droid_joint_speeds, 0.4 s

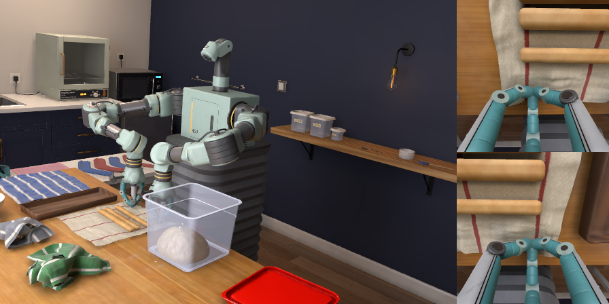R joints 82 25 -103 120 -134 96 9, 378 -69 912, 0 0 -100, -50 -87 0, 0, tips 0 -9 144, 6 2 143, -6 2 143. L joints 88 30 -110 123 -130 87 10, 380 111 913, 0 0 -100, 50 -87 0, 0, tips 0 9 144, 7 -4 144, -7 -4 144. Torso joints 436. Base. Camera 1334 1316 1579, -70 -67 -25, -70 71 9

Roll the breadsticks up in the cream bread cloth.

[0.00, 0.00, 0.00, -0.02, 0.01, 0.00, -0.02, 1.00, 0.000, -0.005, 0.012, 0.015, 0.009, 0.019, -0.014, 0.010, 0.019, 0.00, -0.01, 0.00, -0.01, 0.01, 0.00, -0.01, 1.00, 0.000, -0.011, 0.001, -0.010, 0.005, 0.000, 0.009, 0.004, 0.001, 0.000, 0.000, 0.000, 0.000]
